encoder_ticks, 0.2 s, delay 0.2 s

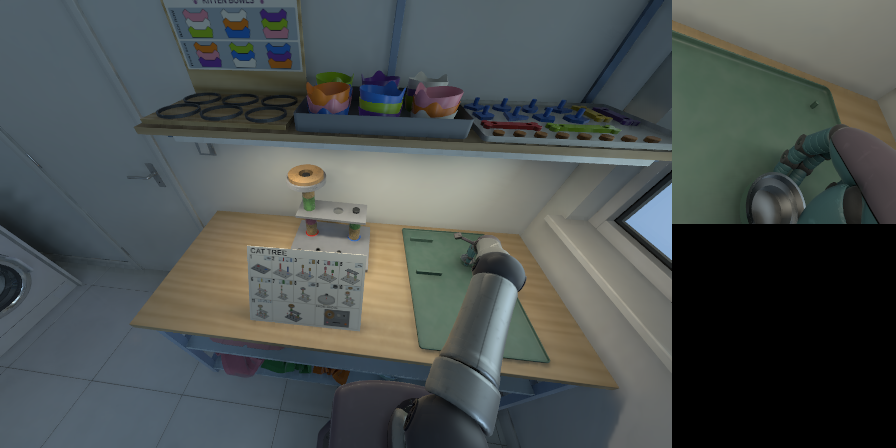R joints 30 84 0 36 1 23 0, 727 -373 38, 0 1 -100, 86 -51 -1, 53, tips 15 12 125, 24 80 126, 6 80 125, -10 41 57, -21 40 52. Torso joints 773. Base. Camera 26 161 864, 72 8 -69, 11 -99 0
2394,3005,2046,2462,2058,2308,2043,53,15,12,125,24,80,126,6,80,125,-10,41,57,-21,40,52,773,0,0,2048

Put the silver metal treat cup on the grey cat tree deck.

2387,2873,2041,2553,2058,2348,2050,38,17,32,121,23,71,125,6,71,123,-11,42,57,-22,42,51,773,0,0,2048
